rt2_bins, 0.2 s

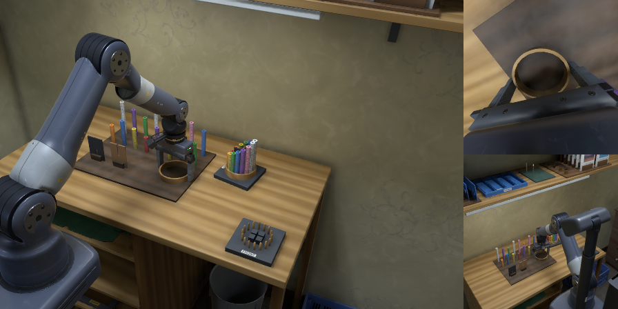R 574 -80 26, 0 0 -100, 16 99 0, 110. Base. Camera -399 -630 831, 78 29 -55, 38 -93 5

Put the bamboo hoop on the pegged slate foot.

0 128 128 128 128 128 128 21 128 128 128
